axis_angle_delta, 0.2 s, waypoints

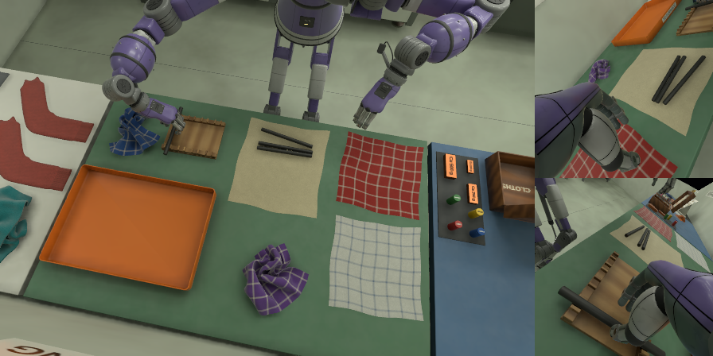R 486 -401 55, 0 0 -100, -3 100 0, 30, tips 15 24 124, 21 69 126, 4 69 126, -13 70 122. L 392 234 163, 0 1 -100, -86 50 0, 45, tips 15 -17 124, 21 -77 126, 4 -77 125, -12 -78 122. Base. Camera 992 16 971, -37 -5 -93, -18 98 2

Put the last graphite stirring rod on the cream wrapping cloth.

right position: 0.1 -0.2 -1.4; rotation: -0.71 -0.68 0.16 0.1; gripper: 3.0; thumb: 0.0 0.0 0.0; index: 0.0 0.0 0.0; middle: 0.0 0.0 0.0; ring: 0.0 0.0 0.0
left position: 0.0 0.0 0.0; gripper: 4.5; thumb: 0.0 0.0 0.0; index: 0.0 0.1 0.0; middle: 0.0 0.1 0.0; ring: 0.0 0.0 0.0
base: 0.0 0.0 0.0
